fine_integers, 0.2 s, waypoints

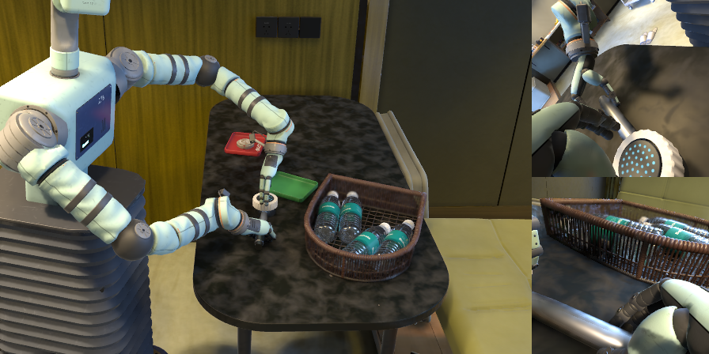R 488 144 17, -9 57 -82, 99 16 0, 19, tips 12 24 104, 17 56 105, 4 56 105. L 469 293 67, -1 1 -100, -7 100 1, 81, tips 12 10 103, 18 -89 104, 3 -90 105. Base. Camera 837 -1365 1041, -19 86 -48, 97 23 3
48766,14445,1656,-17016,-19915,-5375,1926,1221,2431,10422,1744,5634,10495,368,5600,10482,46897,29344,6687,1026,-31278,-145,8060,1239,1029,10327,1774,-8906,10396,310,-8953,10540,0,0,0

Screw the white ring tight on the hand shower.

48751,14474,1419,-17008,-19904,-5332,442,1346,4437,9721,1675,4414,10135,369,5022,10345,46893,29413,6609,8313,-30227,-114,8060,1247,1044,10358,1773,-8911,10393,313,-8973,10537,-1,4,1
